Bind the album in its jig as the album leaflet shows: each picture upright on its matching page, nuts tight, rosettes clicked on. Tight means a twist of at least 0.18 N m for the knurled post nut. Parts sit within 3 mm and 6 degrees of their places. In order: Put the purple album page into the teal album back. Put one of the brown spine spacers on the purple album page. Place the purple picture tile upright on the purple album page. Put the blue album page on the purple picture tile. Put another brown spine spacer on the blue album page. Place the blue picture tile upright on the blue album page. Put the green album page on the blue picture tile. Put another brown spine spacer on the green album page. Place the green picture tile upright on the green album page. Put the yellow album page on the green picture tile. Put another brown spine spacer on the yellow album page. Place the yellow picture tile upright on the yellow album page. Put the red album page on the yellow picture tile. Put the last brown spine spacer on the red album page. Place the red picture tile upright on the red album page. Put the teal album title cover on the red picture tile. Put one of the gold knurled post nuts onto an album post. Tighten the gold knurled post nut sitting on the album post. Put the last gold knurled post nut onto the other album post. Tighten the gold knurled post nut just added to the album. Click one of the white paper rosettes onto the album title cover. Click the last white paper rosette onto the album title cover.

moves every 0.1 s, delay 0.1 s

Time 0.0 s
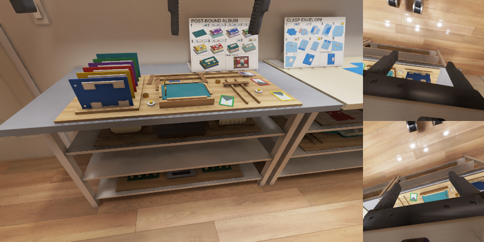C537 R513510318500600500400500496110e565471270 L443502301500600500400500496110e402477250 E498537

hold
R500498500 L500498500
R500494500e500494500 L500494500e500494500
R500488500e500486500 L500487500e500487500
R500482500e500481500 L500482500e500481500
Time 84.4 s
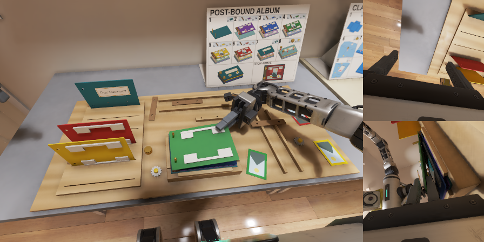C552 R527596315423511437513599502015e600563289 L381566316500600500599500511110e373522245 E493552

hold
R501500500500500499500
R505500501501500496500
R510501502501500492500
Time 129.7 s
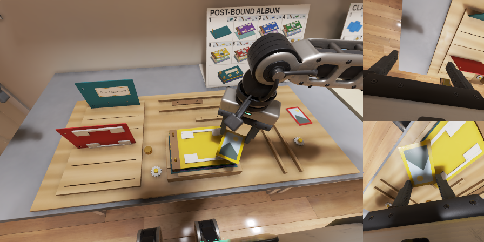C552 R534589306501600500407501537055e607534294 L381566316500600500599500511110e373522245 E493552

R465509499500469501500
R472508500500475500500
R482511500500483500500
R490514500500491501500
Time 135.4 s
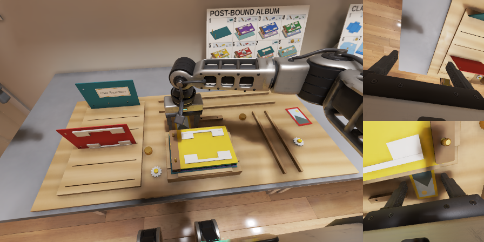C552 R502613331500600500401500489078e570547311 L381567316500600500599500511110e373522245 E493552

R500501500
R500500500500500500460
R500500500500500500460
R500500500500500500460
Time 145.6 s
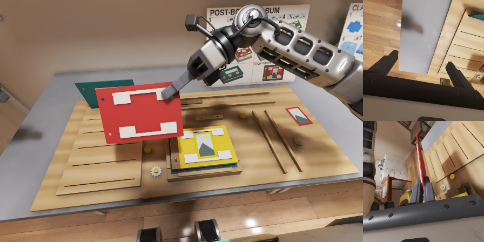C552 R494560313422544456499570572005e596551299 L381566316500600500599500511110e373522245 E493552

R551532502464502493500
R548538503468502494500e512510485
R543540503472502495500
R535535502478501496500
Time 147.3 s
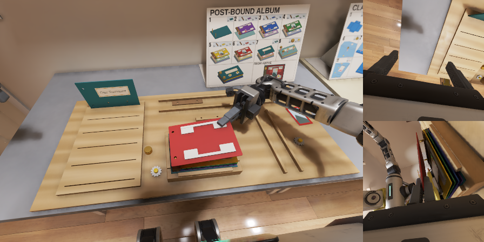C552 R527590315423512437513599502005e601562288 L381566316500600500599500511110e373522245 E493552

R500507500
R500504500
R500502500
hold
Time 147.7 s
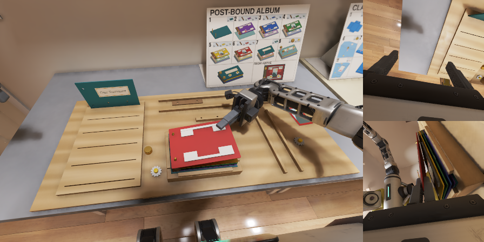C552 R527593315423512437513599502005e600563289 L381566316500600500599500511110e373522245 E493552

hold
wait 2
R500499500500500501510
R500499500500500501509
R500500500
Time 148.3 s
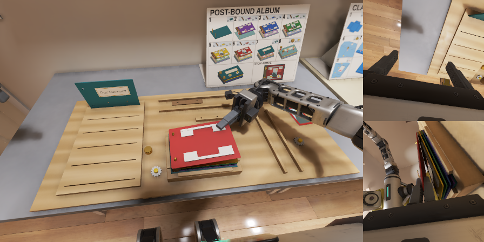C552 R527593315423511437513599502005e600563289 L381566316500600500599500511110e373522245 E493552

hold
R501501500500500499500
R505501501500500495500
R509501502501500491500
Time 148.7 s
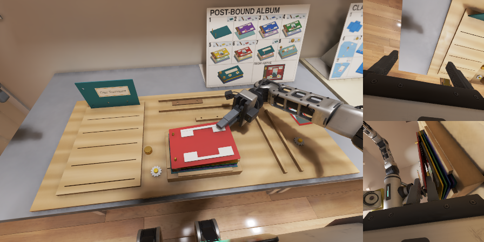C552 R528594315423512437514599502014e600563289 L381566316500600500599500511110e373522245 E493552

R512501503502500489500
R513502502501500489500
R513501502501500491500
R512501502501500494500
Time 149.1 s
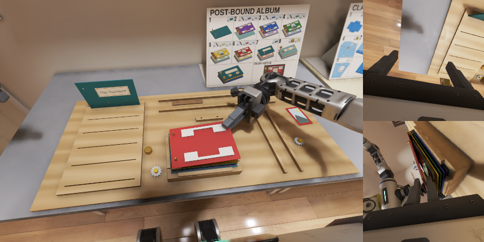C552 R533594316426525437529596504014e603559288 L381566316500600500599500511110e373522245 E493552

R513500503
R513498503500500499500
R512491502
R510485502
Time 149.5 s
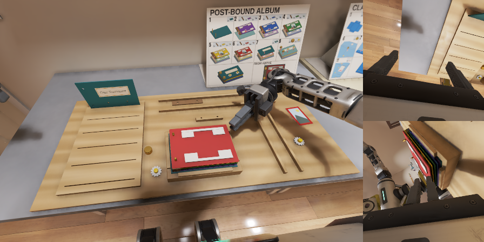C552 R538593317427528438533594504014e605557288 L381566316500600500599500511110e373522245 E493552

R509481501
R507481501
R504488501
R501496500
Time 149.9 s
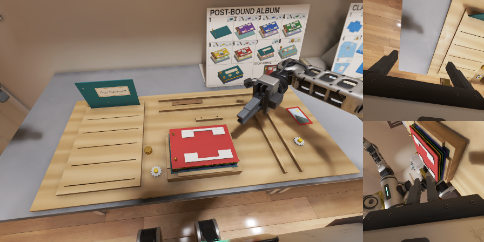C552 R542586318427529438533594505014e608554287 L381566316500600500599500511110e373522245 E493552

hold
hold
R497502506502501496486
R494505514505503490500
R490507522508505485500
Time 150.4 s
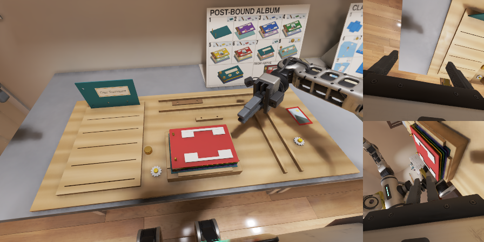C552 R542586319427531438535593505007e608553287 L381566316500600500599500511110e373522245 E493552

R487510528511506480500
R485512535514508475500
R483513541517509471500e483480522
R483513546518510468500
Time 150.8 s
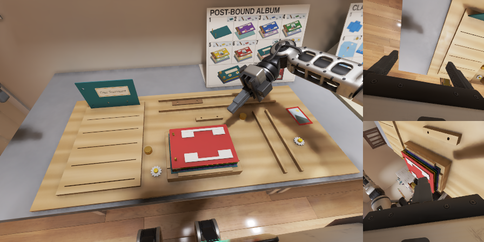C552 R536590330436560452561578514000e604549293 L381566316500600500599500511110e373522245 E493552

R484512548518511467500
R485512546518511468500
R486510543517510470500
R488507536515508475500
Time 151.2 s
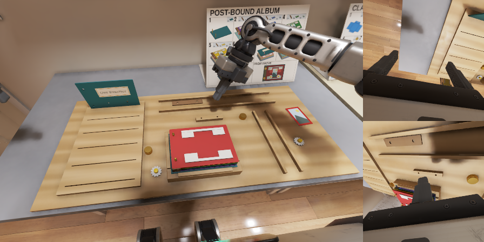C552 R529596350468592480592536518000e591541304 L381566316500600500599500511110e373522245 E493552

R491506529512506480500
R495510519508505486500
R498513510505503491500
R499509504
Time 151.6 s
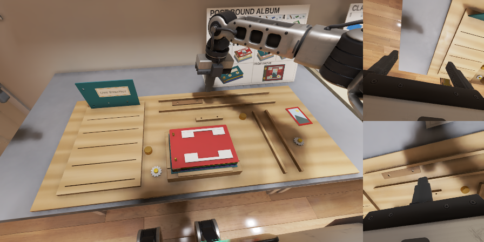C552 R525599363496600498599504511000e576537311 L381566316500600500599500511110e373522245 E493552

hold
R500501500
hold
hold
hold
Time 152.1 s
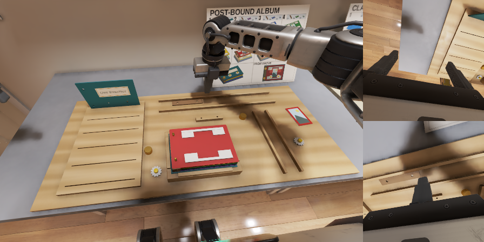C552 R525601365500600500599500511000e574537312 L381566316500600500599500511110e373522245 E493552

R501514499
R502528499
R502529499
R500520500
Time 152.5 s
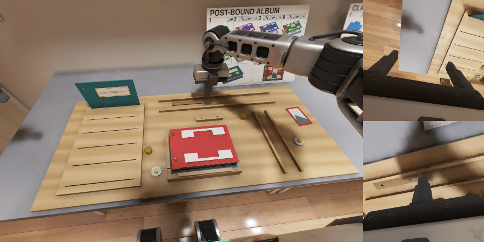C552 R526609364500600500599500511000e574540311 L381566316500600500599500511110e373522245 E493552

R498512500
R495507499
R487503498
R480501498
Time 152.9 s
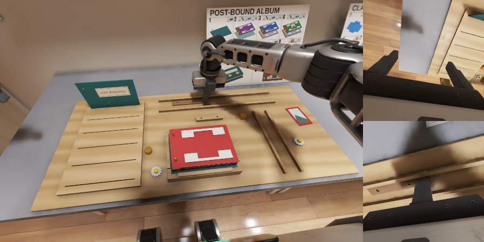C552 R525613364500600500599500511000e572543311 L381566316500600500599500511110e373522245 E493552

R478500498
R478499498
R477499497
R477500497
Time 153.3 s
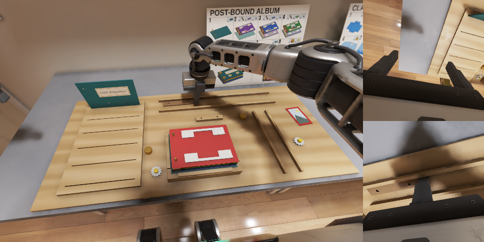C552 R515614363500600500599500511000e565544312 L381566316500600500599500511110e373522245 E493552

R478500498
R478500498
R479498497
R482495498
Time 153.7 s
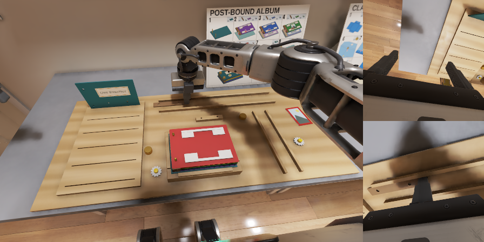C552 R505614362500600500599500511000e557544313 L381566316500600500599500511110e373522245 E493552

R489487499
R496479500
R500474500
R501474500500500500540
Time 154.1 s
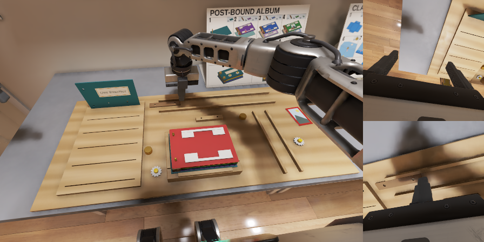C552 R501607361500600500599500511000e554542313 L381566316500600500599500511110e373522245 E493552

R500484500500500500540
R500494500500500500540
R500500499499500500514
hold
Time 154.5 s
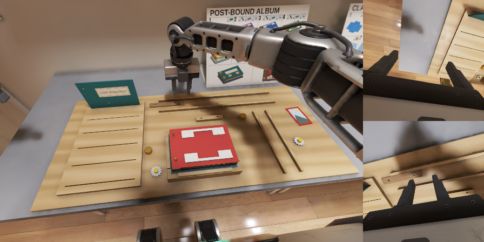C552 R501601361500600501599500511044e555538314 L381566316500600500599500511110e373522245 E493552

hold
hold
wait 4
R497500500500505500500
R494500500499510501500
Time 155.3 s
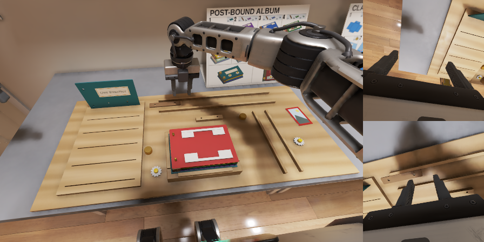C552 R501601361500600500599500511044e555538314 L381566316500600500599500511110e373522245 E493552

R491500499497516503500
R489500498496522504500
R485500497495528504500
R483500497494532504500
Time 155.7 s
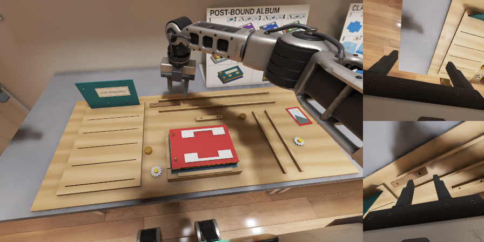C552 R497601361495600496598504482044e552539314 L381566316500600500599500511110e373522245 E493552

R481500497494535505500
R480501498494537505500
R479500498494538505500
R480500498494537505500
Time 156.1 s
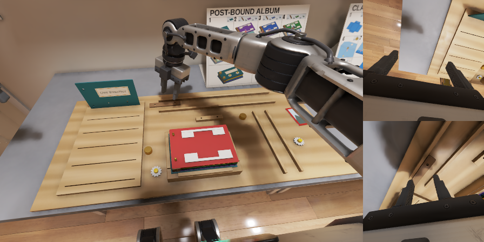C552 R488601360484598492575507434044e548541313 L381566316500600500599500511110e373522245 E493552

R481500498494535505500
R483500499494532505500
R485500499495527504500
R488500499497522503500
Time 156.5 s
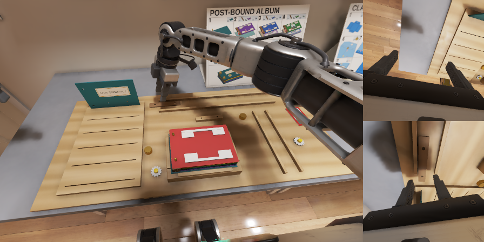C552 R480601359474596494533503406044e547542313 L381566316500600500599500511110e373522245 E493552

R492500500498516503500
R495500500498511502500
hold
hold
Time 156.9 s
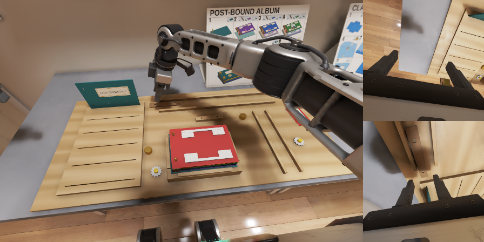C552 R477601359470595497512501401044e548543313 L381566316500600500599500511110e373522245 E493552

R500500500500500500500
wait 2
R497510500
R493520500
R492523500
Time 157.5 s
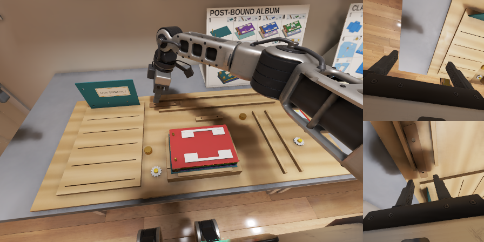C552 R476604359469595497511500401044e547544313 L381566316500600500599500511110e373522245 E493552

R493521500
R495516500
R497511500
hold
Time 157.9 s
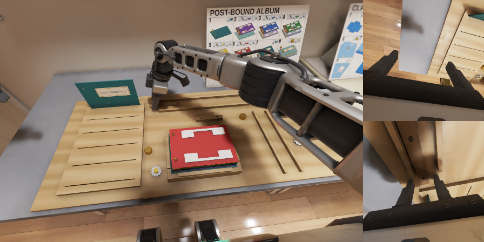C552 R473612359469595497511500401044e541548311 L381566316500600500599500511110e373522245 E493552

R500501500
R500500500500501500460
R500500500500501500460
R500500500500500500467
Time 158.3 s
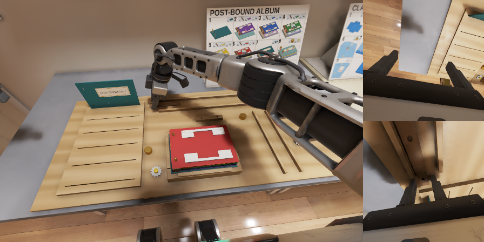C552 R473613359469595497510500401021e541549310 L381566316500600500599500511110e373522245 E493552

hold
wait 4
R500488499500499500500
R501476497500498499500
R505467489500493498500
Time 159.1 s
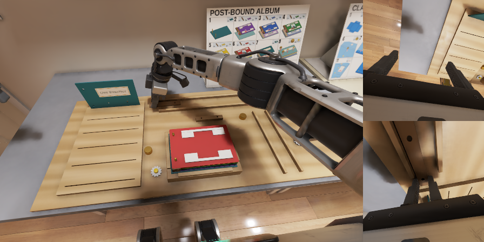C552 R473611358469595497511501401021e541548311 L381566316500600500599500511110e373522245 E493552

R509464479501486498500
R513459470501480498500
R516458463501475497500
R519464456501470497500
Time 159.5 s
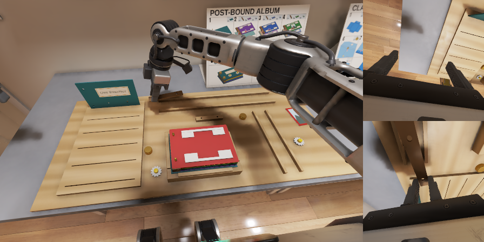C552 R476595350473596493529502404021e551541313 L381566316500600500599500511110e373522245 E493552

R521473450500466497500
R523486447499464497500
R523495446498463498500
R523501445498462499500
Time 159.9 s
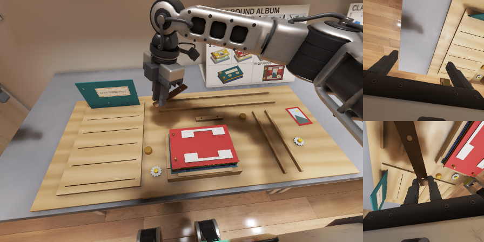C552 R485583330483597484570501429021e562535314 L381566316500600500599500511110e373522245 E493552

R524504446498462499500
R523508449496465499500
R520511454495468500500
R517512461496473501500
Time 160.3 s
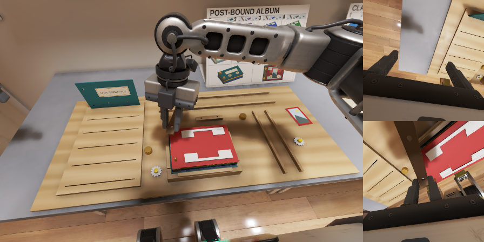C552 R495585307495597475597499476021e569537313 L381566316500600500599500511110e373522245 E493552

R514512469496479501500
R509514480497486500500
R504516489498492500500
R501510495
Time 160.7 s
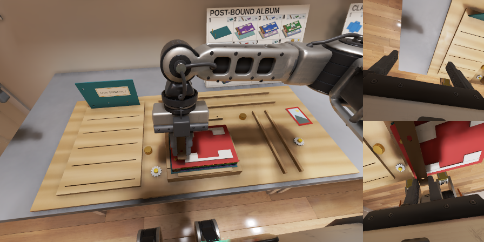C552 R501590293503595470600499508021e571541312 L381566316500600500599500511110e373522245 E493552

hold
R500500500
hold
hold
R493501500
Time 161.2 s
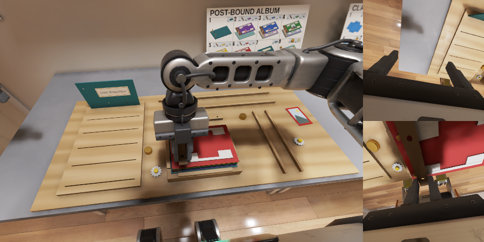C552 R501593292504595469599500511021e571543311 L381566316500600500599500511110e373522245 E493552

R486502500
R488504500501500500500
R495505500
R499507500
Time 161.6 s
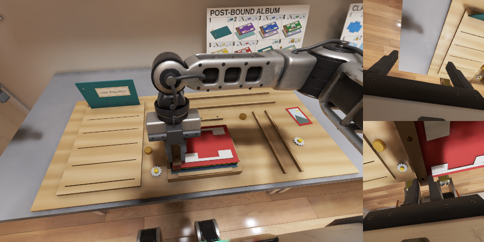C552 R497594292504595470599499511021e568543312 L381566316500600500599500511110e373522245 E493552

R500509500
hold
hold
hold
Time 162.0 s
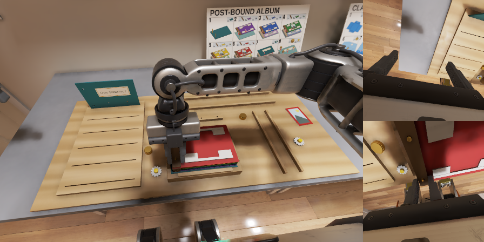C552 R497597292503595470599500511021e567545312 L381566316500600500599500511110e373522245 E493552

hold
hold
R501500500
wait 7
R500500500500500500510
R500500500500500500506
hold
hold
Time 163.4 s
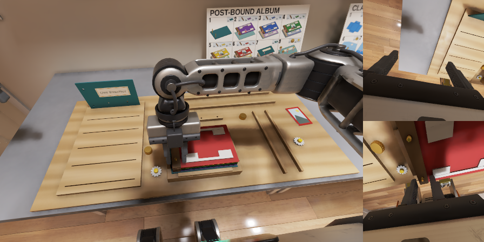C552 R497597292503595470599500511027e567545312 L381566316500600500599500511110e373522245 E493552

R500495500
R500485500
R500483500
hold
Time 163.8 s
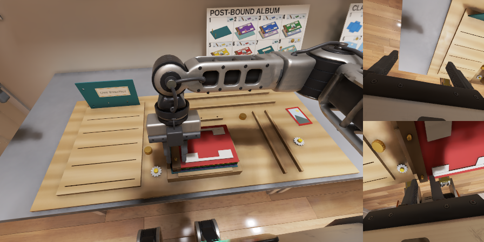C552 R497594292503595470599500511027e567544312 L381566316500600500599500511110e373522245 E493552

hold
hold
R500500500
R502498501500500500540
R509491504500500500540
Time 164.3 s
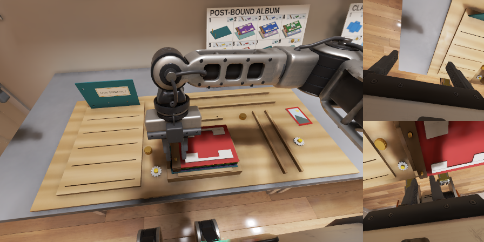C552 R497592292503595470599500511027e567542312 L381566316500600500599500511110e373522245 E493552

R519485509501500500537
R537491517503499501500
R553501524504499501500e553491484
R561506527505499500500
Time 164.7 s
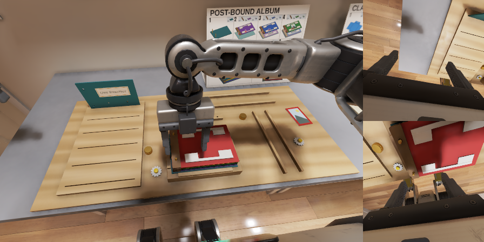C552 R506588296503596472599500511078e577540311 L381566316500600500599500511110e373522245 E493552

R562506528505499500500
R561506528505498500500
R562506528505498500500
R562506528505499500500
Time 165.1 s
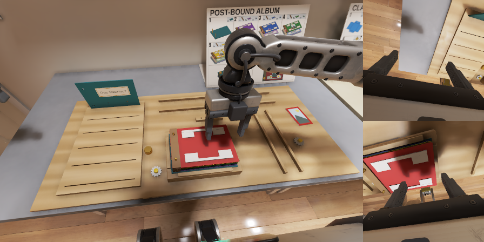C552 R533590308502598479599500513078e601537299 L381566316500600500599500511110e373522245 E493552

R562506529505499500500
R562506529505499501500
R562506528505499501500
R562506528505498500500
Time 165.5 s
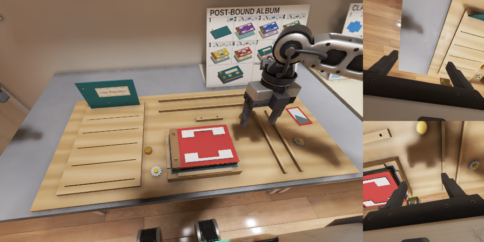C552 R560593320501599487599501515078e616535283 L381566316500600500599500511110e373522245 E493552

R561505529505498500500
R561506528505499500500
R561506528505499500500
R560506528505499500500e503496495
